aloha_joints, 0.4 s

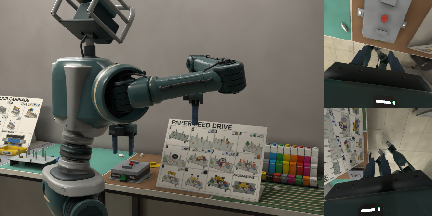R joints 104 41 -91 117 104 -93 -69, 377 -129 1115, -2 0 -100, -56 -83 1, 19. L joints 73 65 -101 144 65 -81 121, 252 212 934, 0 0 -100, 63 -77 0, 60. Torso joints 469. Base. Camera -477 -1322 1408, 51 85 -17, 86 -51 1
[1.279, 1.133, -1.758, 2.512, 1.133, -1.413, 2.113, 0.54, 1.814, 0.709, -1.580, 2.038, 1.818, -1.624, -1.207, 0.17, 0.469, 0.000, 0.000, 0.000]

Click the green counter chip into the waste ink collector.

done
